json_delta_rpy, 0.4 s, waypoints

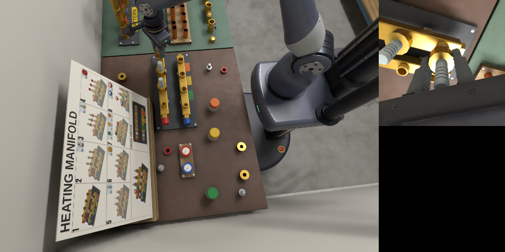R 543 -166 131, -1 0 -100, 53 -85 0, 34. Base. Camera 507 369 801, -6 -31 -95, -99 12 3

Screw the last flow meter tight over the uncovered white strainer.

{"arm": {"position": {"x": -0.5, "y": -0.5, "z": -4.7}, "rotation": {"roll": 0.0, "pitch": 0.0, "yaw": -0.1}, "grip": 0.24}, "base": {"forward": -0.2, "left": 0.0, "turn_left": 0.0}}
